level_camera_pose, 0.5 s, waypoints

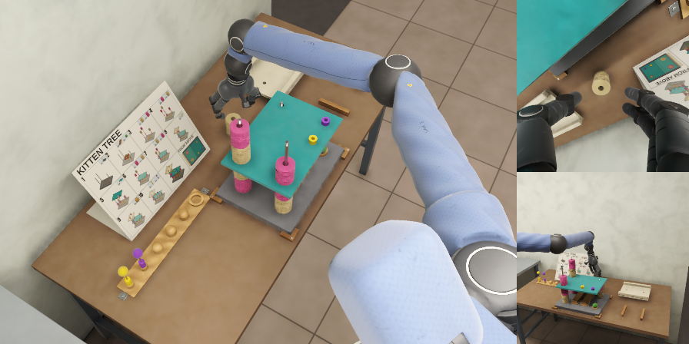R -91 1318 1155, -9 97 22, -94 0 -35, 71, tips 0 -48 177, 15 46 178, -15 46 178. Base. Camera 1501, -1 83 56, 100 1 0
R477830539491597522406500465071t500500500i500500500m500500500 B500500500

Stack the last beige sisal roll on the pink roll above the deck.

R476844545491597523405499468072i500501500m500501500
